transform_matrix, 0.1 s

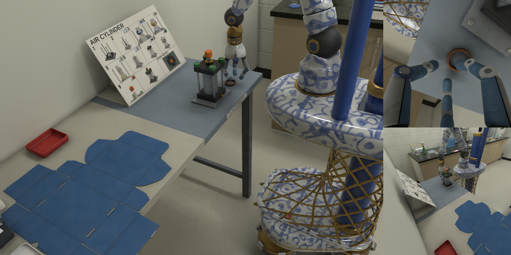R 402 -9 852, -1 0 -100, 100 3 -1, 35, tips 0 -25 147, 22 13 146, -22 13 147. Base. Camera -215 1106 1580, 49 -62 -61, -82 -56 -10
matrix: -0.031 0.999 -0.008 0.402 1.000 0.031 0.003 -0.009 0.003 -0.008 -1.000 0.852; gripper: 0.035; thumb: 0.000 -0.025 0.147; index: 0.022 0.013 0.146; middle: -0.022 0.013 0.147
base: 0.000 0.000 0.000

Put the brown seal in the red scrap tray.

matrix: -0.031 0.999 -0.008 0.404 1.000 0.031 0.002 -0.008 0.003 -0.008 -1.000 0.839; thumb: 0.000 -0.026 0.147; index: 0.022 0.012 0.146
